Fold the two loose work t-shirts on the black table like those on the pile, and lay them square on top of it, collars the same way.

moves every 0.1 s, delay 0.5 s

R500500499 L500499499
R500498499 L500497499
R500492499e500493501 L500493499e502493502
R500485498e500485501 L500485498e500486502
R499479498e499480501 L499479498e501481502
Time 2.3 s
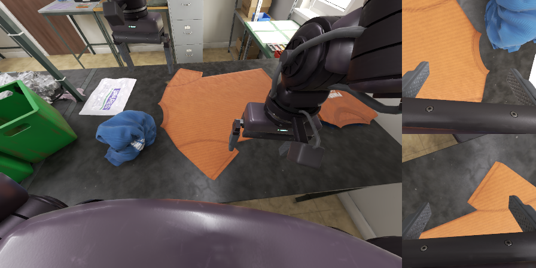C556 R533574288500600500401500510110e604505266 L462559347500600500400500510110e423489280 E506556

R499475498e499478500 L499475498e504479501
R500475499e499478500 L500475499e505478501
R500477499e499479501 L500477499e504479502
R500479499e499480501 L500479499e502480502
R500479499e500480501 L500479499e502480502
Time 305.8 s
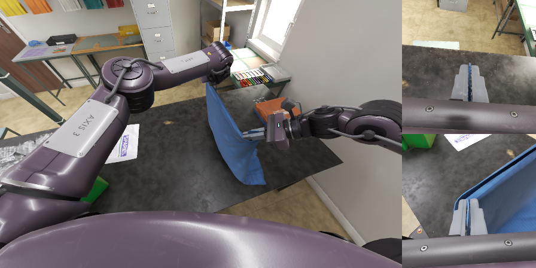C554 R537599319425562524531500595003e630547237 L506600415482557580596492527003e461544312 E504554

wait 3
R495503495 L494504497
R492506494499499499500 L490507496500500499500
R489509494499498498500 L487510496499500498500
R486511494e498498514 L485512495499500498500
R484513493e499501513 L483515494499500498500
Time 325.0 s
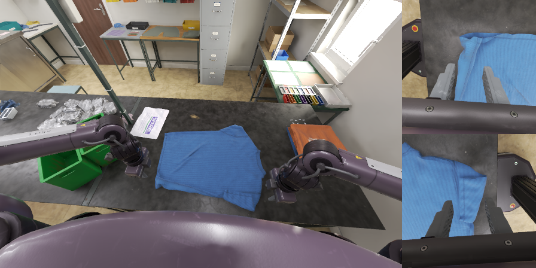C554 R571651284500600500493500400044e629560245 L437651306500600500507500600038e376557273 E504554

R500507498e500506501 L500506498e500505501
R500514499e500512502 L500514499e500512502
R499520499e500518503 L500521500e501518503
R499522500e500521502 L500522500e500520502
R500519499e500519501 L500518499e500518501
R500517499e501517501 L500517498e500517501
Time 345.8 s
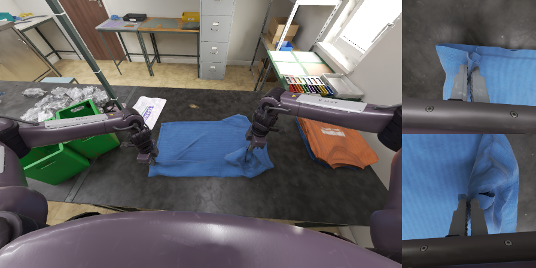C554 R561651335499600491492491401004e605550288 L439663320500599489507511599004e386561287 E504554

R500515513 L500504501
R500513512 L500504501499500501500
R501511510 L500504501
R501509507 L500503500499500500500
R501507505 L501502500
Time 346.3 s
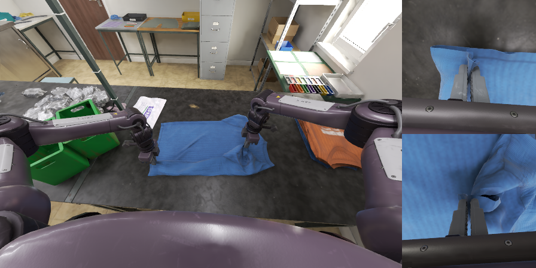C554 R560661345499599489492489401004e595556295 L438666322500599485507515599004e389562289 E504554

R500503502 L501501499
hold
hold
L500499499
hold
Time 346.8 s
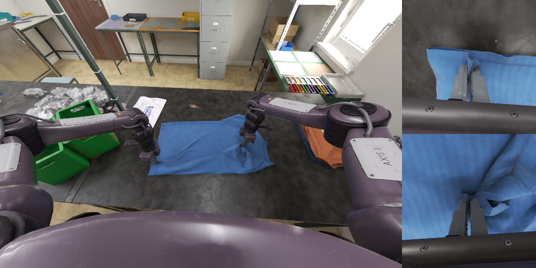C554 R560667352499599489493489401004e588561299 L438668323499599483507517598004e391564291 E504554

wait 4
R501495496
R501491494 L500497498
R502487492501500500500 L501496498501500500500
R502485490 L501496498
R503483488501500500500 L501495497501500500500
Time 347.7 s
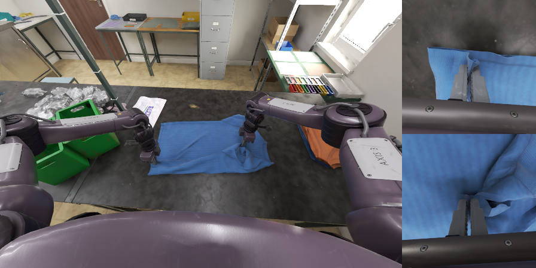C554 R560668352499599490492490401004e587562299 L438668323499599483507517598004e391564291 E504554

R503482486501500500500 L500495497501500500500
R502480484501500500500 L500495497502500500500
R502480481501500500500 L501495497
R503482479501500500500 L501495497501500500500
R504485478501500500500 L501496496501500500500
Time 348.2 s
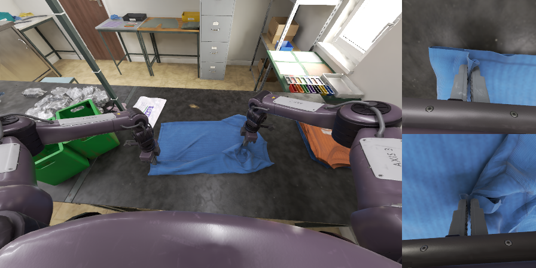C554 R561663349499600490493490401004e592559297 L438667323500599484507516598004e390564291 E504554

R503486477502500500500 L500496496502500500500
R502488476502500500500 L500496496
R503489474502500500500 L500497496502500500500
R503489472502500500500 L501498496
R503491472502500500500 L501498496501500500500
